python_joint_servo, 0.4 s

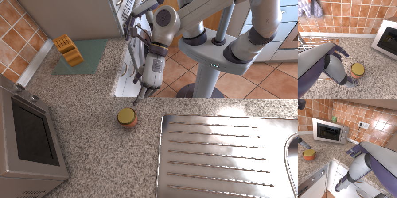R joints -33 1 135 -89 52 134, 467 -166 201, 42 14 -90, 74 -62 25, 106, tips 16 -12 136, 28 115 137, 5 116 138, -18 116 134. L joints -32 40 86 -73 46 137, 676 6 167, 43 -41 -80, -64 -77 5, 51, tips 17 -1 137, 27 -102 138, 6 -36 98, -11 -31 88. Camera 826 296 601, -30 -45 -84, -67 73 -15
right.servo_j([-0.576, 0.015, 2.356, -1.556, 0.915, 2.338])
right.gripper.move(0.106)
right.move_thumb(0.016, -0.012, 0.136)
right.move_index(0.028, 0.115, 0.137)
right.move_middle(0.005, 0.116, 0.138)
right.move_ring(-0.018, 0.116, 0.134)
left.servo_j([-0.560, 0.696, 1.509, -1.266, 0.811, 2.400])
left.gripper.move(0.051)
left.move_thumb(0.017, -0.001, 0.137)
left.move_index(0.027, -0.102, 0.138)
left.move_middle(0.006, -0.036, 0.098)
left.move_ring(-0.011, -0.031, 0.088)

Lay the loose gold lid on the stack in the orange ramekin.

right.servo_j([-0.576, 0.016, 2.356, -1.556, 0.916, 2.338])
left.servo_j([-0.561, 0.693, 1.508, -1.258, 0.813, 2.390])
left.gripper.move(0.052)
left.move_middle(0.005, -0.036, 0.098)
